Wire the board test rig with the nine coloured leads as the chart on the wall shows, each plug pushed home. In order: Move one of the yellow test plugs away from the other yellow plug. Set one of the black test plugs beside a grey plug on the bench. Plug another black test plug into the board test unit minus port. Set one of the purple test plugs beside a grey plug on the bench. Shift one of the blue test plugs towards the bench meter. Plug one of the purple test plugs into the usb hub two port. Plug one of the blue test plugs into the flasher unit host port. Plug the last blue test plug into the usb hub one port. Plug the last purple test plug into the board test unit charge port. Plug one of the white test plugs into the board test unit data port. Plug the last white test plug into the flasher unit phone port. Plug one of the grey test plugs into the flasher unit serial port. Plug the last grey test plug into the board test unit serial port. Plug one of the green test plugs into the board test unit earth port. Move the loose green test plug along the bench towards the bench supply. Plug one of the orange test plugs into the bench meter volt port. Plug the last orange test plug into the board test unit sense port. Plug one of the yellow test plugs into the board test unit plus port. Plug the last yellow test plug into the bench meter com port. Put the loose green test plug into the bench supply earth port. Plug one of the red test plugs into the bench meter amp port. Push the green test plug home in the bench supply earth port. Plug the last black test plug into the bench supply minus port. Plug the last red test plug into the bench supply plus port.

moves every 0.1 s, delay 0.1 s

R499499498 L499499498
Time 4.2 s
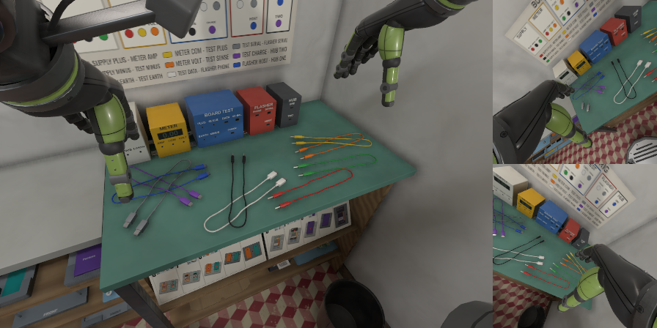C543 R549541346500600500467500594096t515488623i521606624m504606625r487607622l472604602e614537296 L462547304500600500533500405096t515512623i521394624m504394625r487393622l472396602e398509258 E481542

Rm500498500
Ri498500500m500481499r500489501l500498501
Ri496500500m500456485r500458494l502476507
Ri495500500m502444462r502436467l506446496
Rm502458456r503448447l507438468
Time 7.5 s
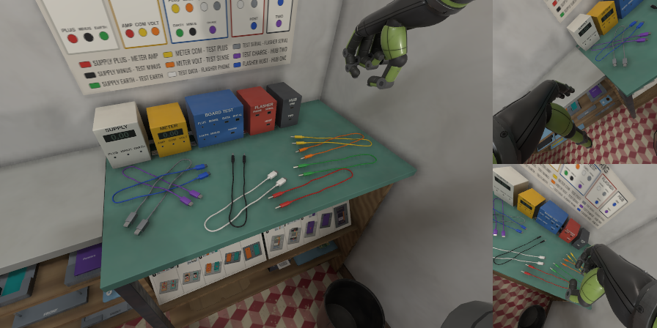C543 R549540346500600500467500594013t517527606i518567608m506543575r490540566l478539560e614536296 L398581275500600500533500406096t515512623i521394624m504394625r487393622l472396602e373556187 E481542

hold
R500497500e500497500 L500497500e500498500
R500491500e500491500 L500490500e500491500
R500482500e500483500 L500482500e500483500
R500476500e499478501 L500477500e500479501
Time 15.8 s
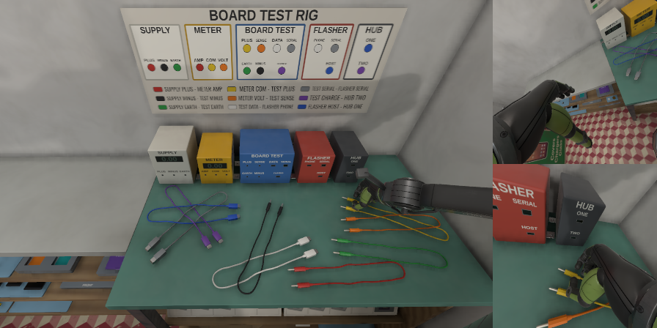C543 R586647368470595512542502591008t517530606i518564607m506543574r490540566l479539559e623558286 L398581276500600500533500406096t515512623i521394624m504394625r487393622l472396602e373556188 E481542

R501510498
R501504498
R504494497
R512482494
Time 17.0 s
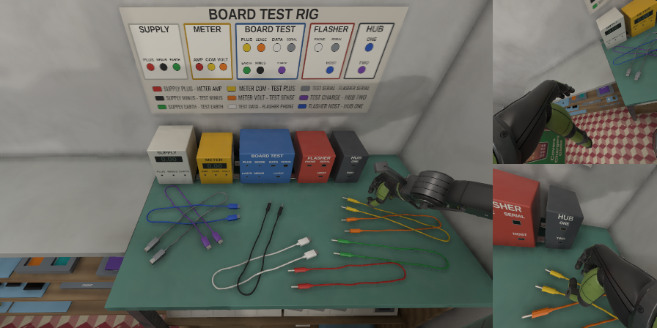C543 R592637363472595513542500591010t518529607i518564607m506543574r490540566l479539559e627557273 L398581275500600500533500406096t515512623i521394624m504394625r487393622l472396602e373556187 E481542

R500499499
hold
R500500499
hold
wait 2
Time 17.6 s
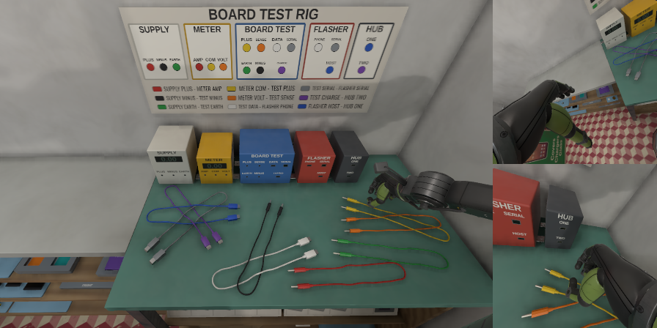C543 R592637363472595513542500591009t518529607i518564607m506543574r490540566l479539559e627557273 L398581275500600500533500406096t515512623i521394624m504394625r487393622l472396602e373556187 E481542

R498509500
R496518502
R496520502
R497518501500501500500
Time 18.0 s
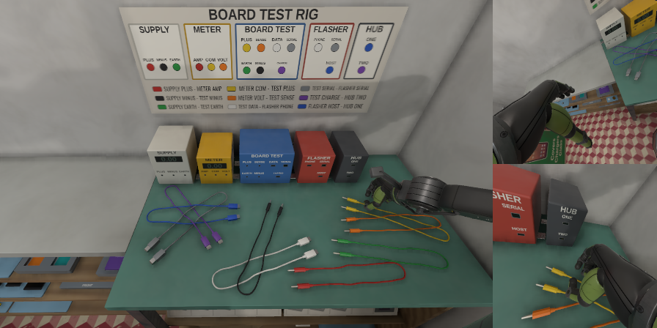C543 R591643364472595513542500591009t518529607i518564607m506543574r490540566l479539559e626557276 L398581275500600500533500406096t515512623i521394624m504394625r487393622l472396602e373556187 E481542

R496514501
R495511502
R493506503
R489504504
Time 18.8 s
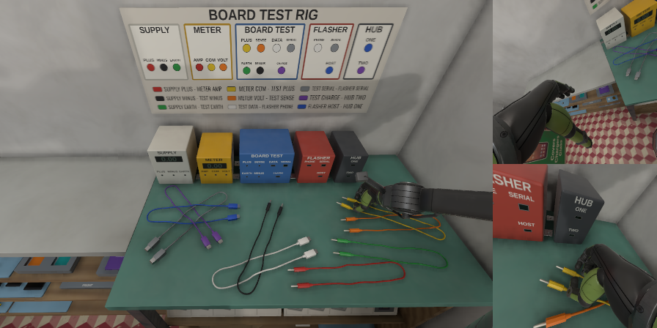C543 R586648367472595514543500590008t516531605i518564607m506543574r490540566l479539559e623558285 L398581276500600500533500406096t515512623i521394624m504394625r487393622l472396602e373556187 E481542

Rt502497503
hold
Rt502497504
R497499500t502496504i499502502
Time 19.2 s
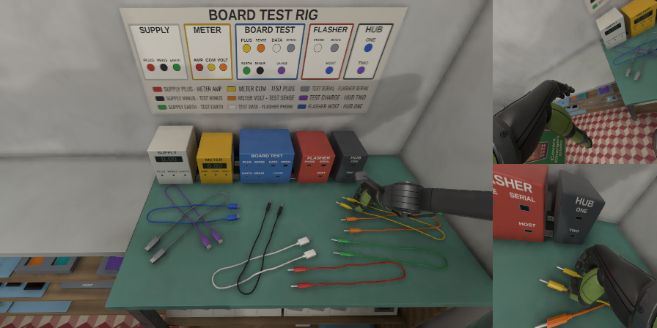C543 R586648367472595514543500590008t517531605i518564607m506543574r490540566l479539559e623558286 L398581276500600500533500406096t515512623i521394624m504394625r487393622l472396602e373556187 E481542

R499492500
R507482497t502496502i499500500
R514474492t500500499i500499499
R515476490t499502498
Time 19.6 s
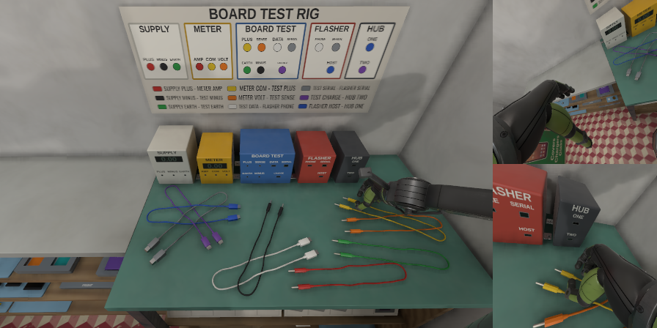C543 R588643365472595513543500590013t519527609i517565609m506543574r490540566l479539559e624557281 L398581275500600500533500406096t515512623i521394624m504394625r487393622l472396602e373556186 E481542

R512483492
R506491496
hold
hold
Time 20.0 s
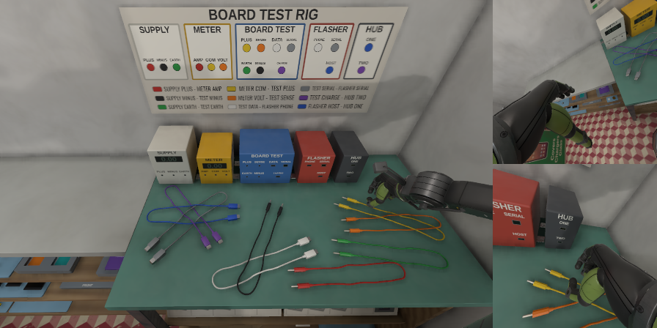C543 R592637363472595514543500590010t518529607i517565608m506543574r490540566l479539559e627557274 L398581275500600500533500406096t515512623i521394624m504394625r487393622l472396602e373556187 E481542

hold
R496509502
R492519504
R491521505
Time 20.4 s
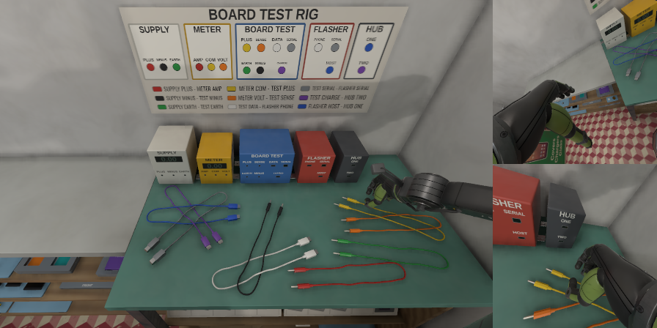C543 R591640364472595513543500590010t518529607i517565608m506543574r490540566l479539559e627557275 L398581275500600500533500406096t515512623i521394624m504394625r487393622l472396602e373556187 E481542

R492519504500501500500
R494515503
R494511502
R493506502
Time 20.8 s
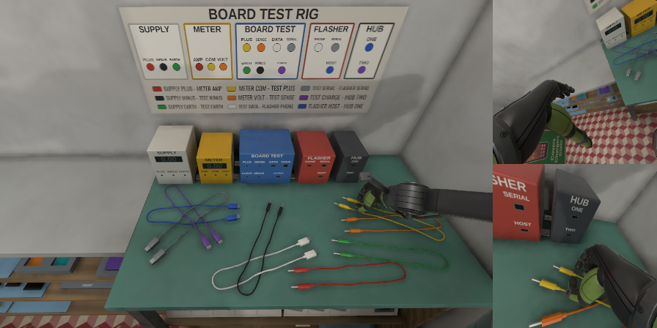C543 R588648366472595514544500590010t518529606i518565608m506543574r490540566l479539559e624558283 L398581275500600500533500406096t515512623i521394624m504394625r487393622l472396602e373556187 E481542

R492506503
R493506503t501500501i500498500
Rt501502500i500496499m500500498r500500498l500500498
Rt502505499i501494498m500500497r500500497l501500497
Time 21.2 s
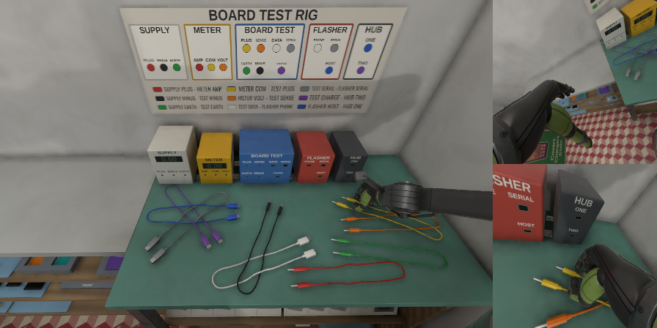C543 R586648367472595514544500590008t516530605i518564607m506543574r490540566l479539559e622558286 L398581276500600500533500406096t515512623i521394624m504394625r487393622l472396602e373556188 E481542

Rm500500497
Rt501502501i500498500m500500497r500500497l501501497
Rt501500502i500500501m500500497r500500497
Ri500501502m500500497l500500498
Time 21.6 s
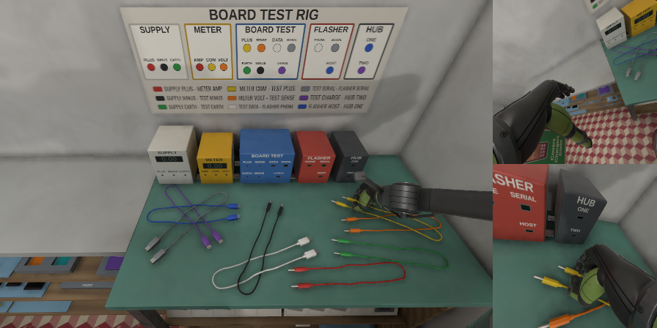C543 R586649367472595514544500590002t517534603i519559605m506543570r490540562l479540556e622558286 L398581276500600500533500406096t515512623i521394624m504394625r487393622l472396602e373556187 E481542

Rt500497503i499502502r500501498l500501499
Rt501502501i500497500m500501500r500501500l500500501
Rt501510498i501491497r500501500l500501500
Rt503517493i503485492m500501499r500501499l500500499
Rt502518491i503484491m500500497r500501497l500501498
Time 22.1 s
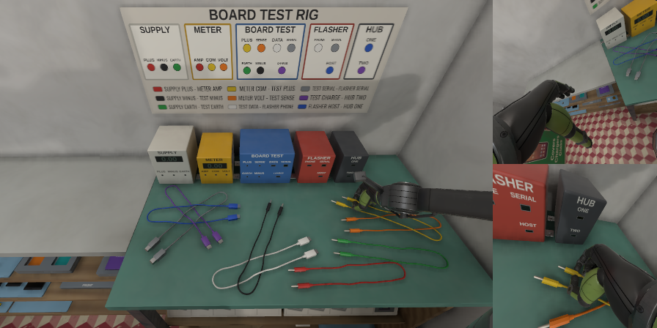C543 R586649367472595514544500590000t518535603i519557605m506544568r490541561l479540555e622558286 L398581276500600500533500406096t515512623i521394624m504394625r487393622l472396602e373556187 E481542

R500502500t502518491m500500497l500501498
R500498500i503484491m500500497r500501497l500501498
R500489501t502518490i503483490l500501498
R500477501t502519489i503482489m500501498
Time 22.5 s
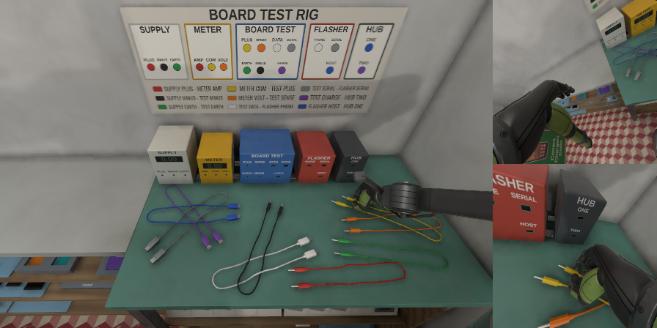C543 R585648367472595513544500590000t518537604i519557606m506544565r490542558l478541553e623558285 L398581275500600500533500406096t515512623i521394624m504394625r487393622l472396602e373556187 E481542

R500473499t502515492i503485492m500501498r499501498
R499477498t501510494i502489494m500501498l500500499
R499485499t501508496i501492496
hold
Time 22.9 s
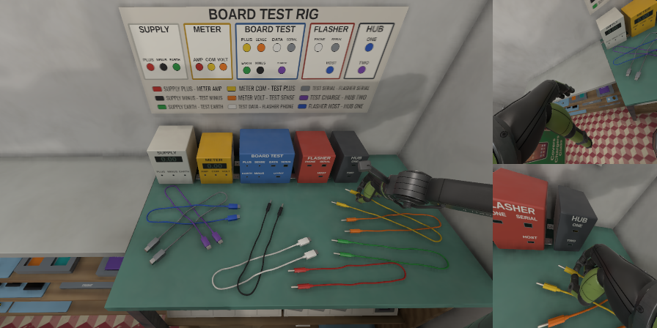C543 R585639367472595514544500590000t518537605i519557607m506545563r490543556l478542551e625557280 L398581275500600500533500406096t515512623i521394624m504394625r487393622l472396602e373556187 E481542

hold
hold
R500499499
R500498497
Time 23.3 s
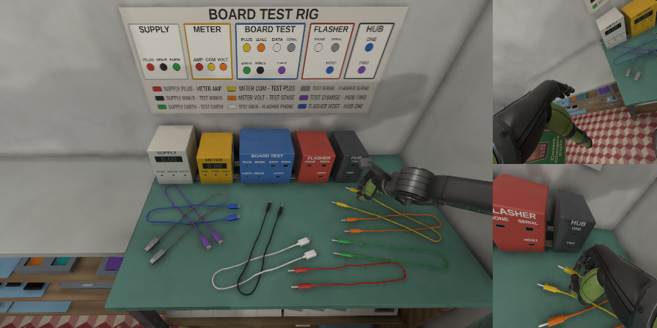C543 R585638367472595514544500590000t517537606i518557608m506545562r490543555l478542550e625557279 L398581275500600500533500406096t515512623i521394624m504394625r487393622l472396602e373556187 E481542

R500496491
R506495485501501500500
R525497488501504501500
R543500495501508503500
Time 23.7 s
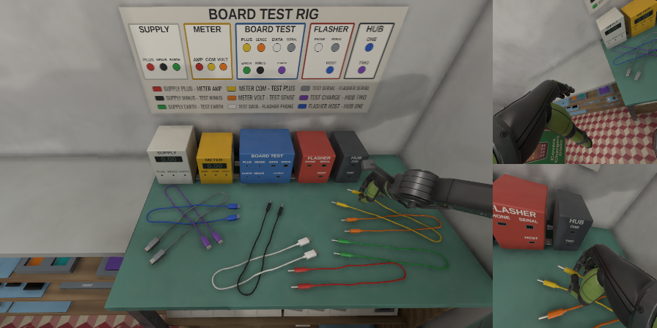C543 R587637363472595514545500590000t517537606i518557608m506545562r490543555l478542550e626557275 L398581275500600500533500406096t515512623i521394624m504394625r487393622l472396602e373556186 E481542

R552505501501509503500
R549510504502509503500
R532517504501506502500
R514523502500503500500t501511494i502490494m500500501
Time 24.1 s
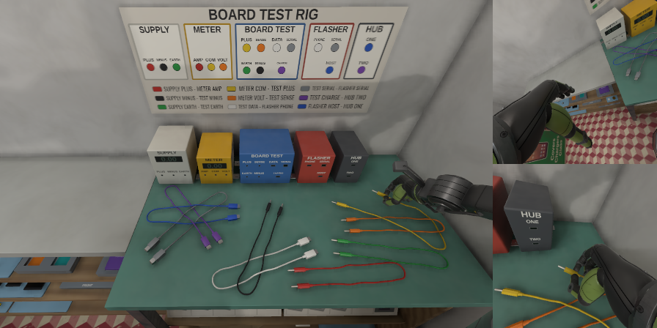C543 R607639364470593520555500583000t517537606i518557608m506545562r490543555l478542550e628556270 L398581275500600500533500406096t515512623i521394624m504394625r487393622l472396602e373556187 E481542

R504522502t502513493i503488493
R500517500t502511493i503489493
R499510499t502508496i502492495
R500505499t501508496
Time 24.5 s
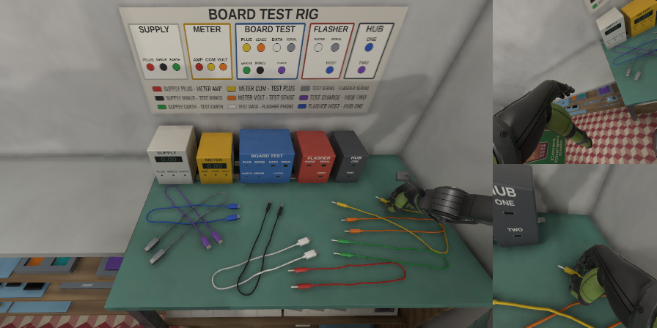C543 R611648364470593521557500582000t518537605i519556607m506545563r490543555l478542550e626557275 L398581275500600500533500406096t515512623i521394624m504394625r487393622l472396602e373556187 E481542

R499505499500500500500t501510495i499489494
R500505499t501512494i501488493
Rt502514493i502486493
Rt502516491i503485491
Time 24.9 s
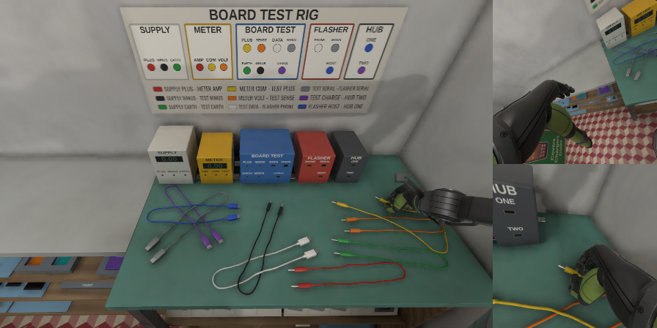C543 R611648365470593522558499582000t518537605i519557606m506545563r490543555l478542550e627557276 L398581276500600500533500406096t515512623i521394624m504394625r487393622l472396602e373556187 E481542

R500505499t501512494i502488494
Rt500504498i500496498
Rt499498500i498501500
Rt499496501i496503500
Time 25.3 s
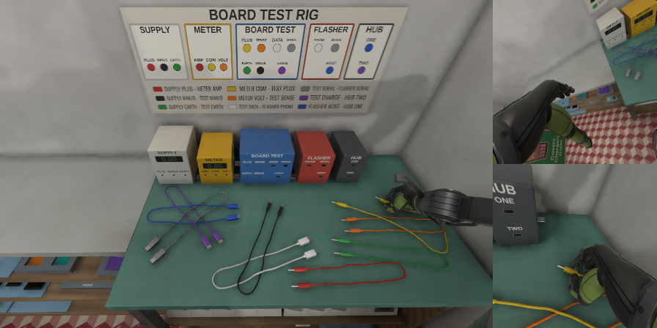C543 R611649365470593522558499582000t518537604i522557607m506545563r490543555l478542550e627557276 L398581276500600500533500406096t515512623i521394624m504394625r487393622l472396602e373556187 E481542

Rt500494501i498505500
Rt500495502
Rt500495502
Ri499504502
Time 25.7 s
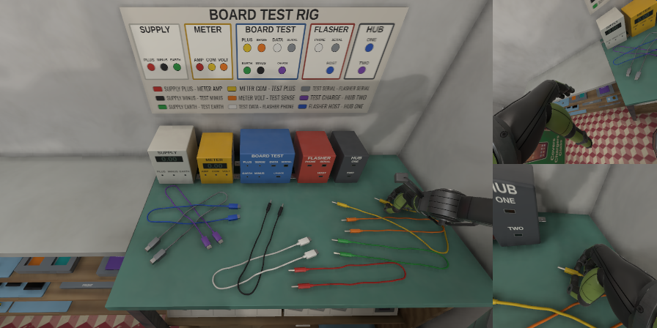C543 R611649365470593521558500582003t518535603i519559605m506545563r490543555l478542550e627557276 L398581275500600500533500406096t515512623i521394624m504394625r487393622l472396602e373556187 E481542

R501502499t499495503i499504503
R500495499t499494503
R501485498i499504503
R503469497501501501500t499498501m500499502r500499501l500499501
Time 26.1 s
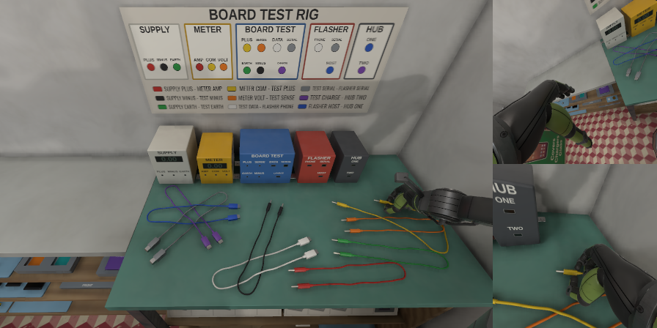C543 R611648364471593521558500582008t518531605i518563607m506545563r490543555l478542550e627557275 L398581275500600500533500406096t515512623i521394624m504394625r487393622l472396602e373556187 E481542

R505460494502502503500t500501500m500499505r501497503l501497503e506498470
R507470492504503505500t500501500m500500506r500499505l501499504
R508486492504503505500m500500506r500499504l501499506
R506495495m500500506r500500507
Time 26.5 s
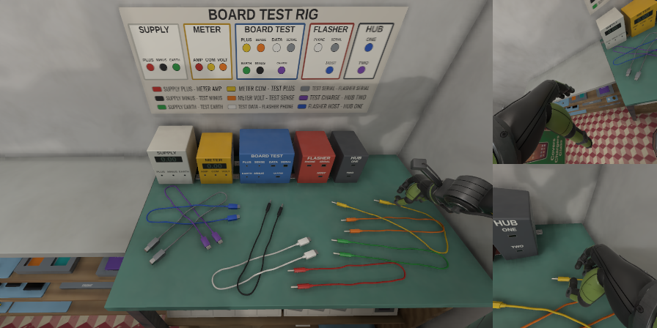C543 R613635363467591525560500580010t517530606i518564608m506544567r490541558l478540553e629556264 L398581275500600500533500406096t515512623i521394624m504394625r487393622l472396602e373556187 E481542

R502499499501500501500m500499505r500499505l501499504
R499500500t500500501m500500502r500500504
Rm500500501r500500502l500500502
R496499499499501500500m500500501l500500501
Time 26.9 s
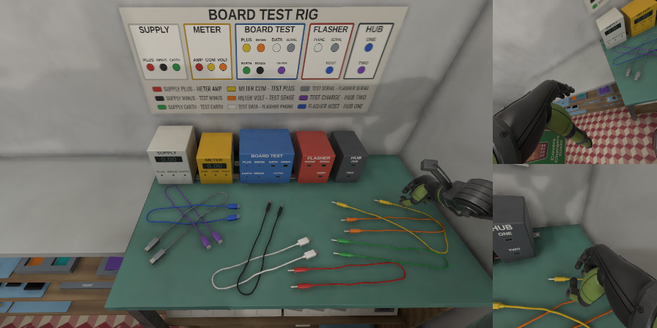C543 R614634361465590527561499579009t517530606i517565608m506544573r490540565l479539558e629556261 L398581275500600500533500406096t515512623i521394624m504394625r487393622l472396602e373556187 E481542

R483499498497506500500
R468499497496511500500
R454498497494516500500
R446498496491519500500
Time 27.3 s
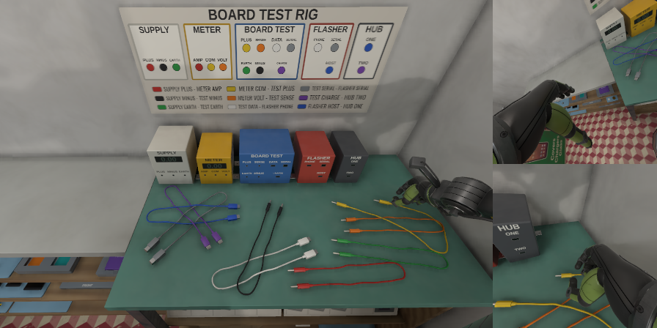C543 R607634360468591527568503573009t517530607i517565608m506544574r490540566l479539559e629557264 L398581275500600500533500406096t515512623i521394624m504394625r487393622l472396602e373556187 E481542

R442498495491520501500
R442499495491520502500
R442499495492519502500
R442499494494519502500e469498558
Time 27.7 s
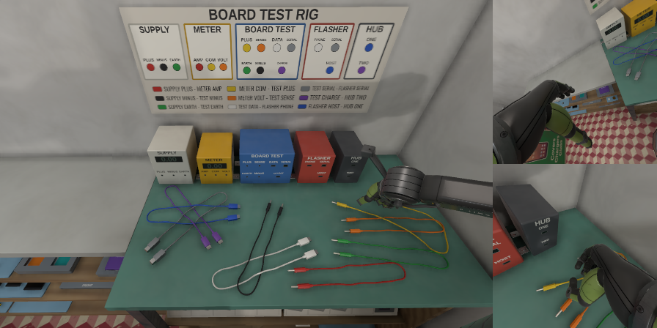C543 R583633358474593524586512549009t517530607i517565608m506544574r490540566l479539559e624557282 L398581275500600500533500406096t515512623i521394624m504394625r487393622l472396602e373556187 E481542

R442499494496520501500e460497559
R442498495498520500500
R441499495499520498500
R442499494499521497500
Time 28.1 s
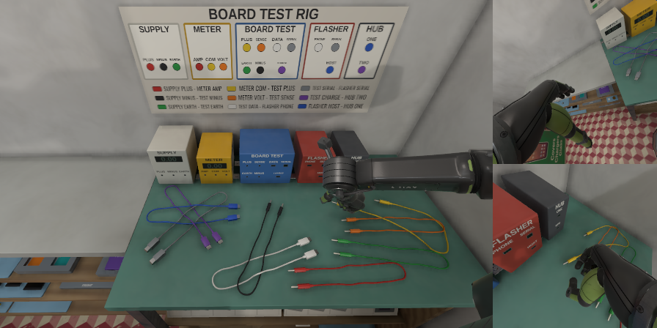C543 R559633356480594526597515521009t517530607i517565608m506544574r490540566l479539559e607556307 L398581275500600500533500406096t515512623i521394624m504394625r487393622l472396602e373556187 E481542

R442499494500521495500
R441499493501521494500e426503535
R441499493500520494500e418491528
R445500494500519494500e419486518
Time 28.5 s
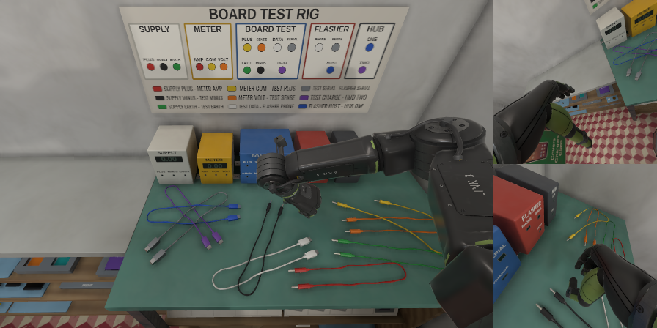C543 R533633353496595530599508489009t517530607i517565608m506544574r490540566l479539559e577559326 L398581275500600500533500406096t515512623i521394624m504394625r487393622l472396602e373556186 E481542

R456508495500516495500e436499507
R469515497500511498500 Le500499500
R486517498499505500500
R499513499
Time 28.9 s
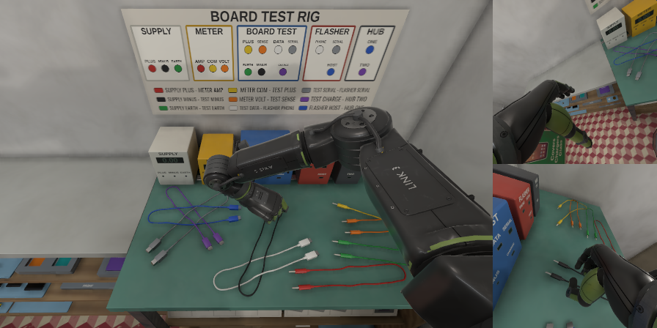C543 R514637351511595530594500465009t517530607i517565608m506544574r490540566l479539559e550560330 L398582275500600500533500406096t515512623i521394624m504394625r487393622l472396602e375556186 E481542

R502505500500500501500
hold
hold
hold
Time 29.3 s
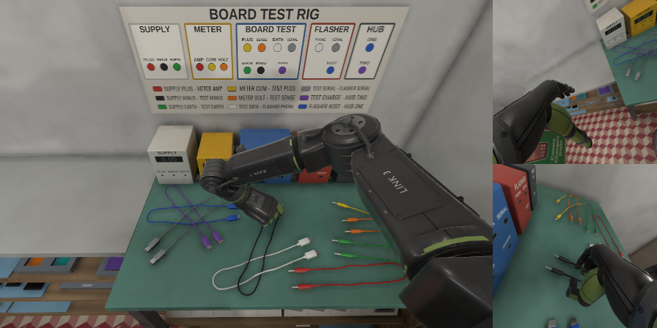C543 R513640351511595529593500463009t517530607i517565608m506544574r490540566l479539559e548562330 L398581275500600500533500406096t515512623i521394624m504394625r487393622l472396602e374556186 E481542

R502508499500498500500
R505516500500497500500
R505517500
R503514500500499500500
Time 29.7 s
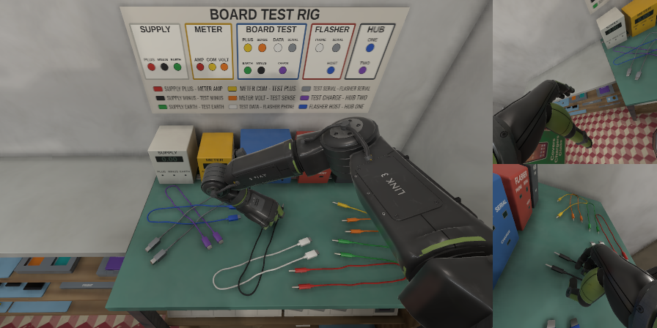C543 R514644351511595529594500466009t517530607i517565608m506544574r490540566l479539559e548564330 L398582275500600500533500406096t515512623i521394624m504394625r487393622l472396602e374556186 E481542

R503511503
R504507507
R506506510
R507506512t501498501
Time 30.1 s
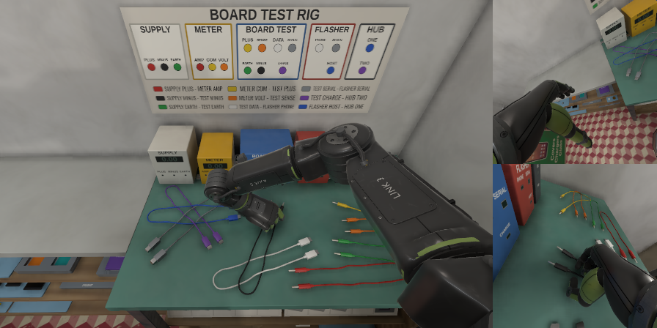C543 R515648353510595529594500467008t517531605i518564607m506544574r490540566l479539559e547566330 L398582275500600500533500406096t515512623i521394624m504394625r487393622l472396602e374556187 E481542

R507507513
R507507511t501497502
R505507507t501497503
hold
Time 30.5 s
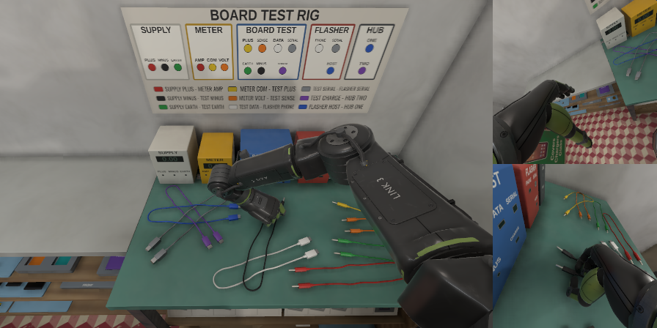C543 R516649357510595529594500467008t517531604i518564606m506544574r490540566l479539559e547567330 L398582276500600500533500406096t515512623i521394624m504394625r487393622l472396602e374556188 E481542

Rt501496504
Ri499502502
Rt501495504
R504505504i499502503
R504503506t501494505
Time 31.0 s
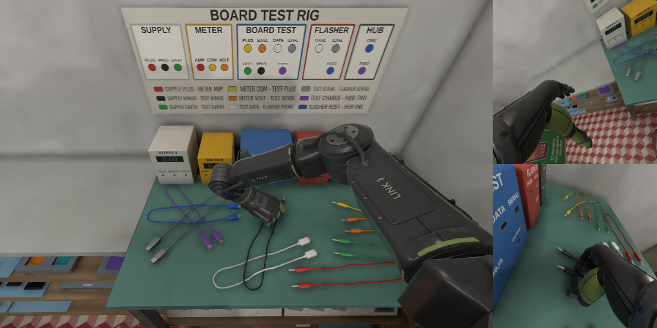C543 R516648358510595529594500467007t517531605i518564607m506544574r490540566l479539559e547567330 L398582276500600500533500406096t515512623i521394624m504394625r487393622l472396602e374556188 E481542

Rt502495504
R503504502
hold
Rt501496503
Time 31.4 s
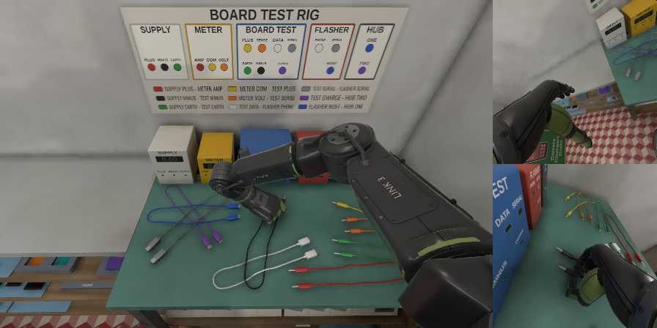C543 R517648359510595529594500467010t518529607i517564608m506544574r490540566l479539559e548566330 L398581276500600500533500406096t515512623i521394624m504394625r487393622l472396602e374556187 E481542

Rt500502501i501495500
R502505501500500500500t500504500
Ri501494500
Rt500504500i501494500
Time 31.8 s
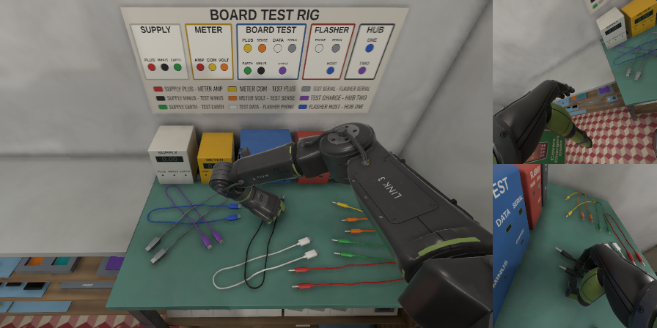C543 R516648359510595530594501467007t518531607i518561608m506544574r490540566l479539559e548566330 L398582276500600500533500406096t515512623i521394624m504394625r487393622l472396602e374556187 E481542

R503504500
Rt499503500i500495500
Rt499497500i500495500
Rt500502499i501496498
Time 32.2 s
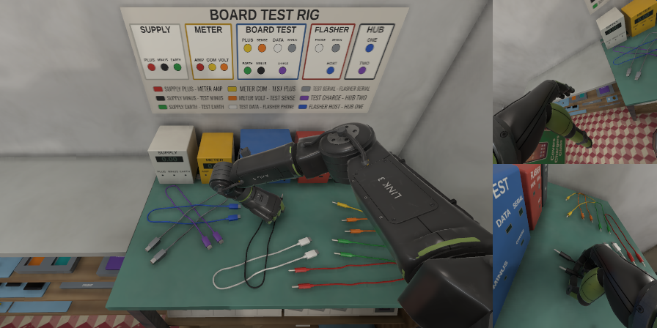C543 R517648359510595529594500467002t518533606i519557608m506544574r490540566l479539559e548566330 L398582276500600500533500406096t515512623i521394624m504394625r487393622l472396602e374556187 E481542

Rt501511494i502489493m500500497r500500498l500500498
Rt502520490i504483488r500500497l501500497
Rt502520489i504482488m500500497
R501499499m500500497r500500497l501501497
